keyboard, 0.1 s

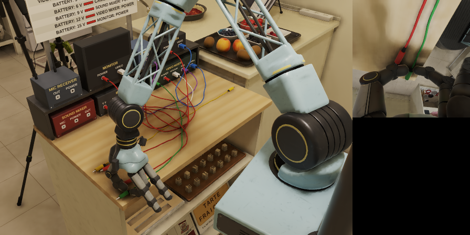R -153 828 747, -3 99 -15, 88 -5 -48, 10, tips 0 -18 157, 30 125 157, 0 15 160, -30 123 158. Camera 832, 0 59 81, 100 0 0

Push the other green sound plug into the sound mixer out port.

> x8 thumb 0 2 0 middle 0 -2 0
